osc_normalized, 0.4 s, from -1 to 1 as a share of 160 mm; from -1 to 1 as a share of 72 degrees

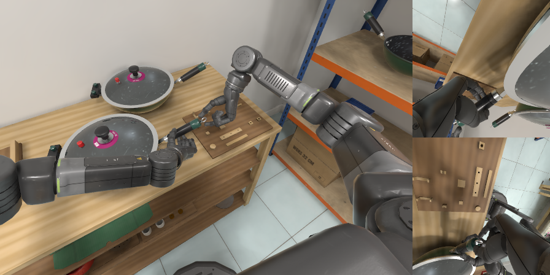R 510 -208 155, 15 88 -45, -44 -35 -83, 10, tips 15 29 124, 15 65 125, 7 44 72, -10 41 64, -22 39 57. L 520 -111 107, 97 -25 -2, 13 44 89, 24, tips 15 -27 124, 24 -66 126, 7 -66 125, -10 -43 55, -22 -42 51. Base. Head -22 50. Camera 65 -31 633, 59 -24 -77, -38 -93 0

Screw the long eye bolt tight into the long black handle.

[0.002, -0.001, -0.007, -0.079, -0.500, 0.251, 0.65, -0.005, 0.015, 0.000, -0.003, -0.010, 0.004, -0.006, 0.000, 0.005, 0.000, 0.000, 0.008, -0.001, -0.001, 0.014, -0.002, -0.001, 0.001, 0.000, 0.000, 0.000, 0.81, 0.000, 0.000, 0.000, 0.000, 0.000, 0.000, 0.000, 0.000, 0.000, 0.000, 0.000, 0.000, 0.000, 0.000, 0.000, 0.000, 0.000, 0.000, 0.000, 0.000]
